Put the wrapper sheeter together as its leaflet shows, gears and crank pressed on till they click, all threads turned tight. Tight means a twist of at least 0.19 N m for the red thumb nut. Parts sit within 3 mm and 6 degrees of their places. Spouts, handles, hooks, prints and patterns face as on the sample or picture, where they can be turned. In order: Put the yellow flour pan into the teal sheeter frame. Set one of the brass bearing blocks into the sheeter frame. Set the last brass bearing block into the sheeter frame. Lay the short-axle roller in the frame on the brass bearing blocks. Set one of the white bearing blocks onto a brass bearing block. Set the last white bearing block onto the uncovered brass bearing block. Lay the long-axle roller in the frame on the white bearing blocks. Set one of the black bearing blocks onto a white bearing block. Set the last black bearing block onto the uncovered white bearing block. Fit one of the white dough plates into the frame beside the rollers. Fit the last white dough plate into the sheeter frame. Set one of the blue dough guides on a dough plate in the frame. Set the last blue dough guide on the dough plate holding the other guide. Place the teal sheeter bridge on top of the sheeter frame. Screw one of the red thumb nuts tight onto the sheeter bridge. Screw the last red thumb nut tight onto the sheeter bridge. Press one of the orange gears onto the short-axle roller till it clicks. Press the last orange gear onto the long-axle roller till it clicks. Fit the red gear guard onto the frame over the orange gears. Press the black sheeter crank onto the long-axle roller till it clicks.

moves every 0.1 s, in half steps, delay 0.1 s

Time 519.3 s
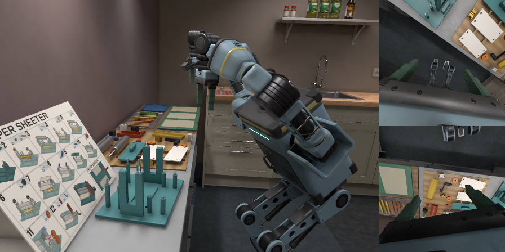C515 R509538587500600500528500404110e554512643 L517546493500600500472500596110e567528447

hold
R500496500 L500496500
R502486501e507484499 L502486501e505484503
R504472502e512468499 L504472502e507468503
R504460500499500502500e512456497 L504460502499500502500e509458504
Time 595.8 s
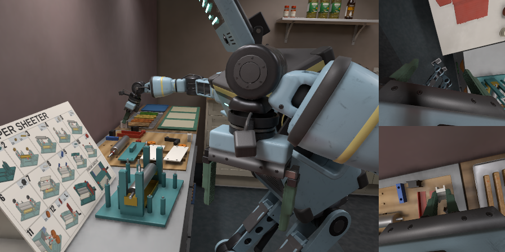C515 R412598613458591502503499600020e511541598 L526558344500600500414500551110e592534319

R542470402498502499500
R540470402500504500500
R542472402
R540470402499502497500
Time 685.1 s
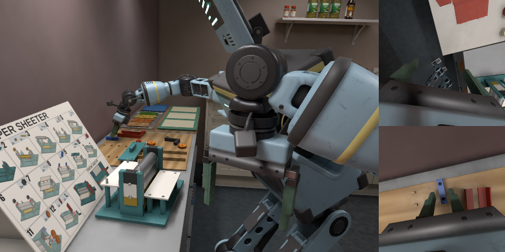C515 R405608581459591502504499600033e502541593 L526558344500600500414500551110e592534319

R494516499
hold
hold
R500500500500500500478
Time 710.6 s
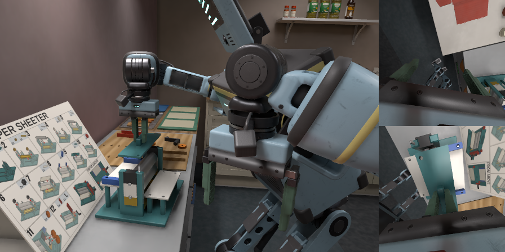C515 R467568446501600501401500515016e466520526 L526558344500600500414500551110e592534319

R513498464
R505496485
hold
R499496502
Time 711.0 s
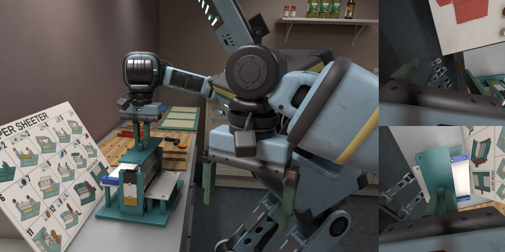C515 R469568439500600500401500515016e466519517 L526558344500600500414500551110e591535319

hold
R500496500
R500500500
R499506502502502501500
R499512502
R500516500
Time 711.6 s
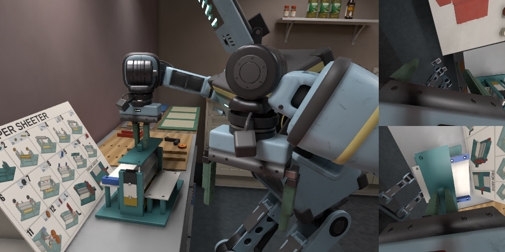C515 R469569440500600501401500516016e466520517 L526558344500600500414500551110e592535319

R500518500
R502516501
R502512501
R500506500
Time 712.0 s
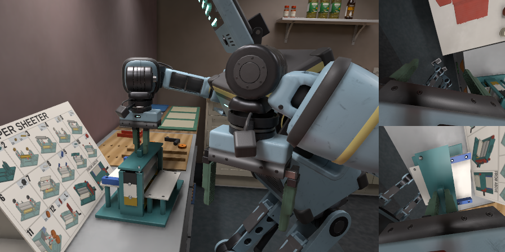C515 R469574440500600501401500516016e466523517 L526558344500600500414500551110e592535319

hold
hold
hold
R500500500500500500510
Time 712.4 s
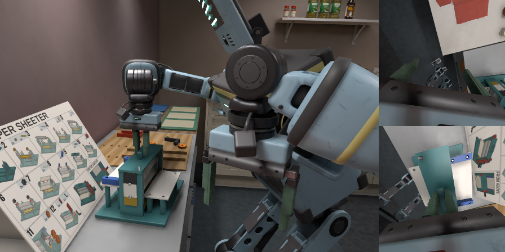C515 R468575439500600501401500516016e466523517 L526558344500600500414500551110e592535319

R502500501500500500506
hold
hold
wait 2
R499494502
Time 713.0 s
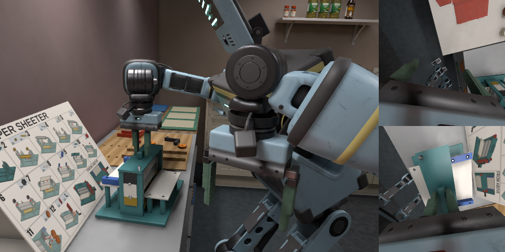C515 R469575440500600500401500516022e466523517 L526558344500600500414500551110e592535319

R497484507500498500521
R494476522500492500500
R492472540500486500500
R486474567500480500500
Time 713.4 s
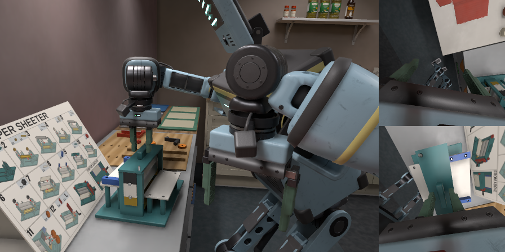C515 R468571443500600501401500512043e466521521 L526558344500600500414500551110e592535319

R481478586500472500500
R479480596500468500500e509500593
R479482601500468500500e516498596
R478484602501468498500
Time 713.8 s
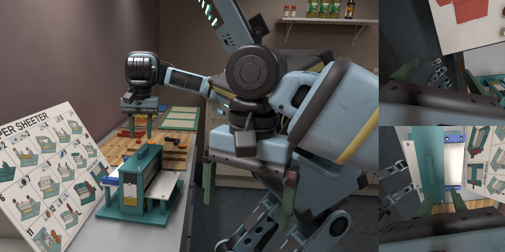C515 R464566462499600500400500491043e468521541 L526558344500600500414500551110e592534319

R478488602501466498500
R476498602500466500500
R477510600500468500500
R479526596501466498500
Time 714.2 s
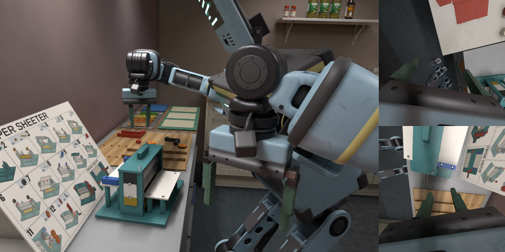C515 R459564481500600500405500470043e472524556 L526558344500600500414500551110e592534319

R480536594501466498500e543526578
R480544594500466500500e547522573
R480546594500466500500
R480548594502466501500
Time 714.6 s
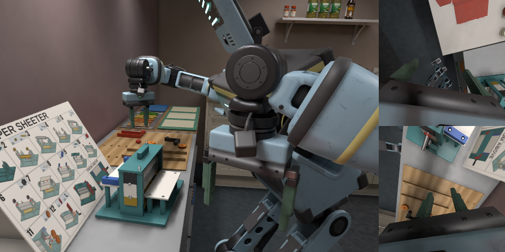C515 R455571502500600500415500447043e482529574 L526558344500600500414500551110e592534319

R480546594502466501500
R480546594500466500500
R479546592500468500500
R480546594500466500500
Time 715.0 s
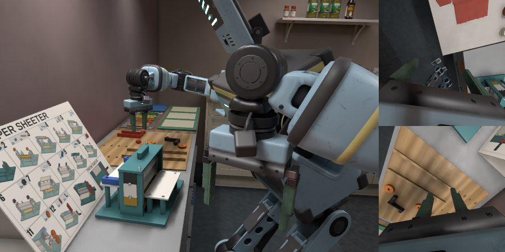C515 R450583526500600500434500425043e496537589 L526558344500600500414500551110e592535319

R480546594500466500500
R480548594500466500500
R481548593500466500500
R479546592500466500500
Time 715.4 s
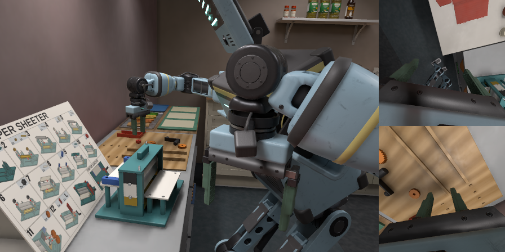C515 R446592544501600500452500412043e504539595 L526558344500600500414500551110e592535319

R479544592500466500500
R480542584500470500500
R484536572500474500500
R489524550501482503500
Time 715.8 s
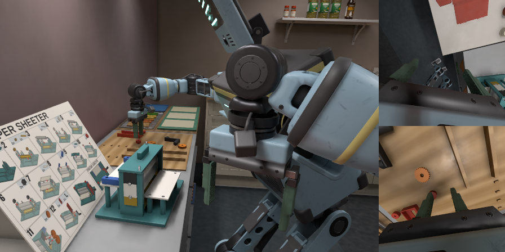C515 R441602563501600500474500403043e510541598 L526558344500600500414500551110e592535319

R494514532501488503500
R497506516
hold
hold
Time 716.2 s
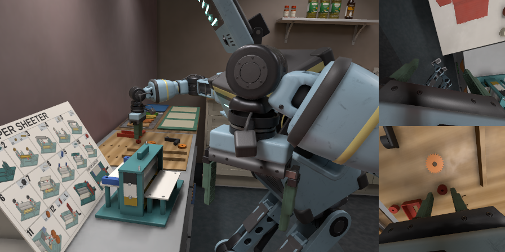C515 R440606572500600500484500401043e512541599 L526558344500600500414500551110e592535319

hold
R501500498
R499504497
R499510497
R499518497
R499524497
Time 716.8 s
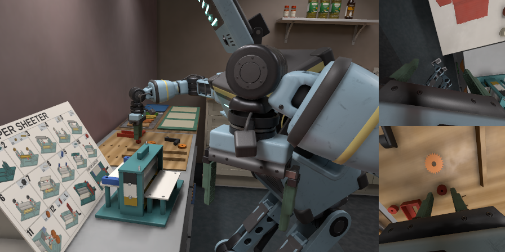C515 R439607571500600500484500401043e511541598 L526558344500600500414500551110e592535319

R498524499500498500500
R500520500
R500512500
hold
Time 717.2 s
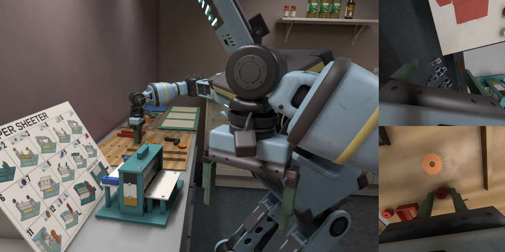C515 R439612571500600500485500401043e510542598 L526558344500600500414500551110e592535319

R500500500
R500500500500500500479
hold
hold
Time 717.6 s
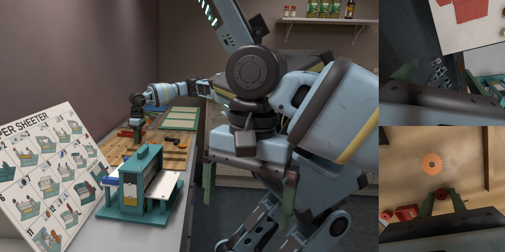C515 R439612571500600500485500401026e510542598 L526558344500600500414500551110e592535319

hold
hold
R500498500500500500495
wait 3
R501492498
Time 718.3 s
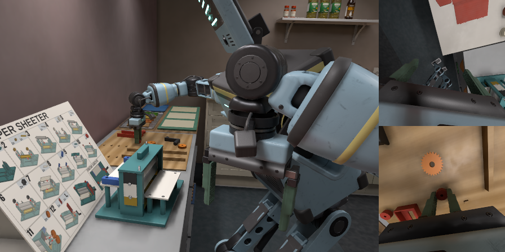C515 R439612571500600500485500401026e510542598 L526558344500600500414500551110e592535319

R502482496
R503470484500498500500
R507462470500494500500
R513456449500488500500e494488499
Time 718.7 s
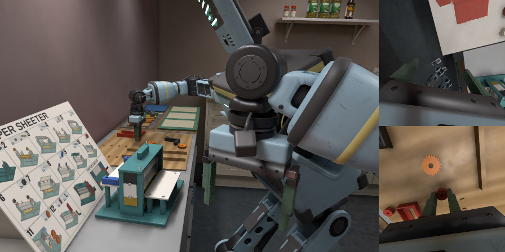C515 R440607568500600500486500401026e511542598 L526558344500600500414500551110e592535319

R517452431500484500500e489486495
R520452416500482500500
R523456409499480497500
R523456409499480497500
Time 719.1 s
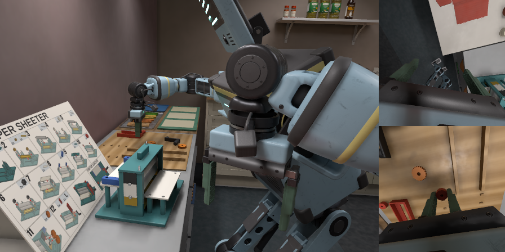C515 R444597553500600500498500400026e508539597 L526558344500600500414500551110e592534319

R521456408500480500500
R522456406500480500500
R521456408498480499500e452484466
R521456408498480499500e453478464
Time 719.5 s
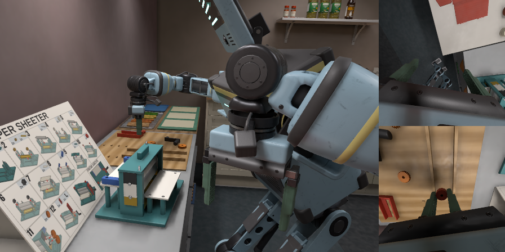C515 R449587532500600500514500401026e500538592 L526558344500600500414500551110e592534319

R523456409500480500500
R523456409501478498500
R521456408501478498500
R521456408500480500500
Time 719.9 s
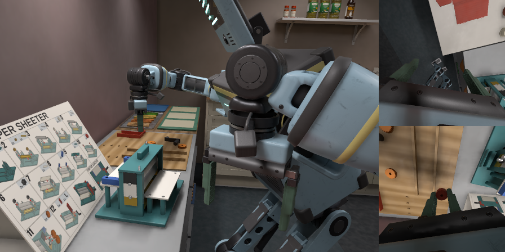C515 R454578513501600501529500404026e489534583 L526558344500600500414500551110e592534319

R524458407498480499500e449474434
R522460406498480499500e451470430
R522466406500480500500e456472424
R522480406500480500500e460478421
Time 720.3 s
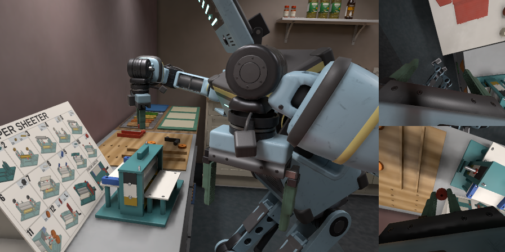C515 R459569492501600501543500410026e478529568 L526558344500600500414500551110e592535319

R522492406498482499500
R520502415498484499500
R517508426498484499500
R511508448500488500500
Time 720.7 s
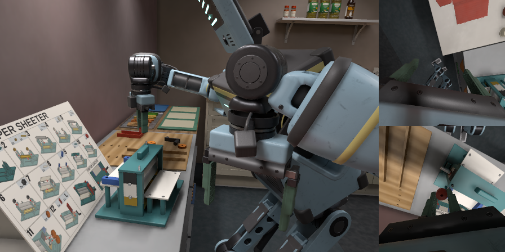C515 R463567473501600501555500417026e470526551 L526558344500600500414500551110e591534319

R508504469500494500500
R504502486
hold
hold
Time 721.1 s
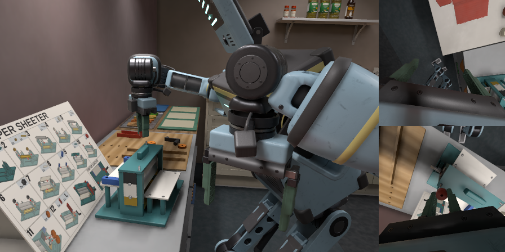C515 R465568467501600501559500419026e467526543 L526558344500600500414500551110e591535319

R503502504499498502500
R507506503
R511512505499498502500
R510516507
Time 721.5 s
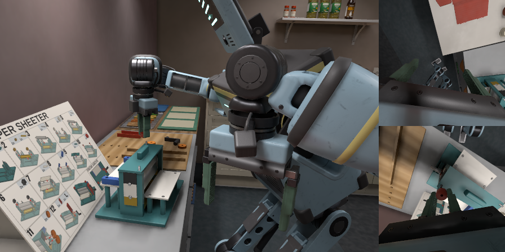C515 R466569467500600500559500420026e467526544 L526558344500600500414500551110e592535319

R506518505498498499500
R504516502
R500514500
R500514500
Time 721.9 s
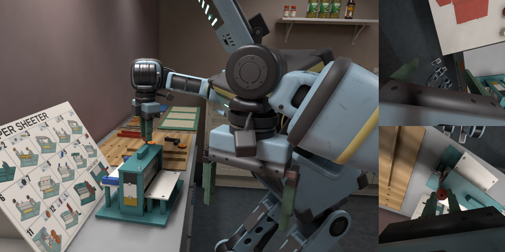C515 R467573468500600499560499420026e467529545 L526558344500600500414500551110e592535319

R500512500
R500506500
hold
R501502498
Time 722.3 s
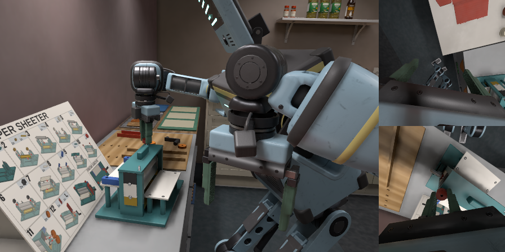C515 R467574468500600499560499420025e467529545 L526558344500600500414500551110e592535319

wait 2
R501502498500522500500e501492498
R501502498500550500500
R501502498500578500500
R501502498500600500500
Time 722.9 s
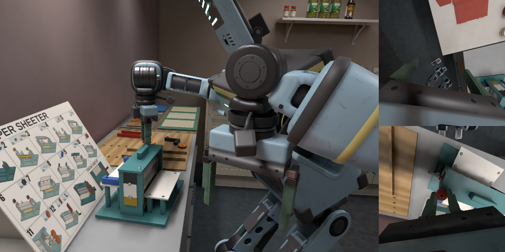C515 R467574468500600500539500408025e468528545 L526558344500600500414500551110e592534319

R501502498500608500500e502486501
R501502498500610500500
R501502498500612500500
R501502498500612500500e503486499
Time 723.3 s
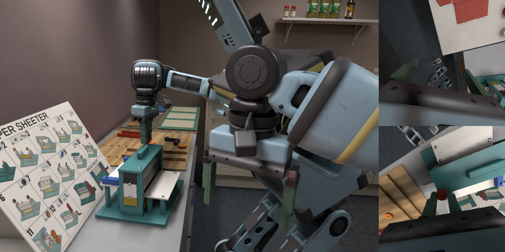C515 R467575468500600499461499408025e468526546 L526558344500600500414500551110e592534319

R501502498500612500500
R501502498501612498500
R500502496501612498500e502486496
R500502496500612500500
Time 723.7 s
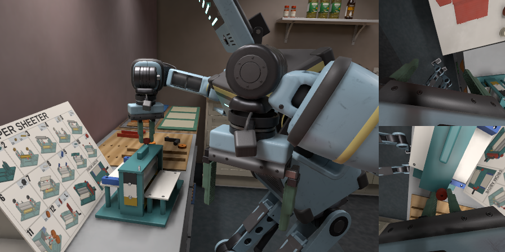C515 R467575468500600500406500467025e468524546 L526558344500600500414500551110e592534319

R500502496500612500500
R500502496498610499500
R499502497498610499500e504484500
R499502497500612500500
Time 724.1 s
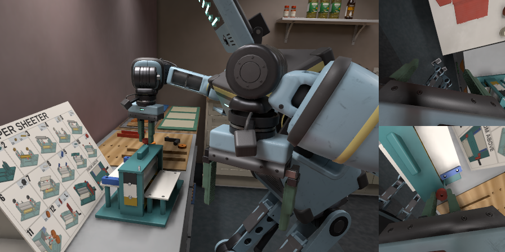C515 R467575468500600500412500547025e469521546 L526558344500600500414500551110e592534319

R499502497500612500500
R499502497498612499500e504484500
R499502497500612500500
R499502497500610500500
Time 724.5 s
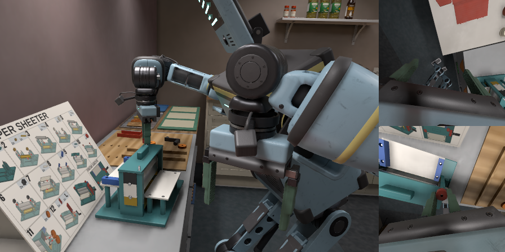C515 R467575468500600500475500597025e470517546 L526558344500600500414500551110e592535319

R499502497500612500500
R499502497500612500500e505480498
R499502497500610500500
R499502497501606498500
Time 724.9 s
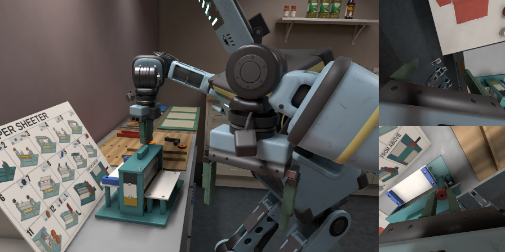C515 R467575468500600500563501578025e471513546 L526558344500600500414500551110e592534319

R499502497501588498500
R499502497500564500500e504488497
R499502497500534500500
hold
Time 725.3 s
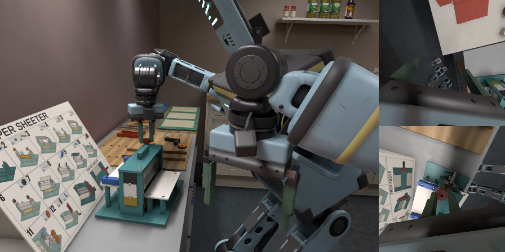C515 R467575468500600500592501540025e472511545 L526558344500600500414500551110e592534319

hold
R500500500500500500500
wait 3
R498500499500500500510
R498500499500500500509
hold
hold
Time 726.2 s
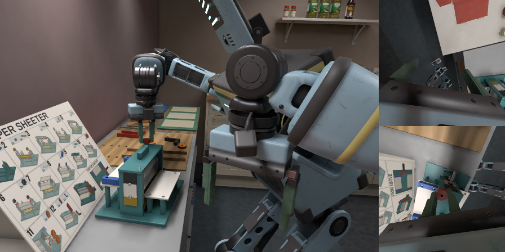C515 R467575468500600500593500538025e472510545 L526558344500600500414500551110e592534319

hold
hold
R502500501500498500500
R503500499500482500500
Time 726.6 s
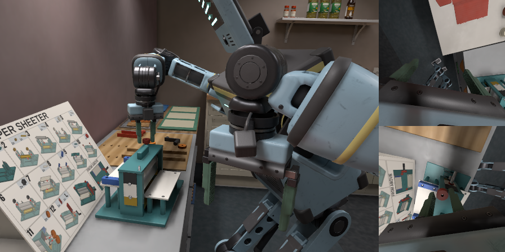C515 R467575468500600500592501538034e472510545 L526558344500600500414500551110e592534319

R501502498500460500500
R501502498500430500500
R500500500500406500500
R499500502500396500500e496514503
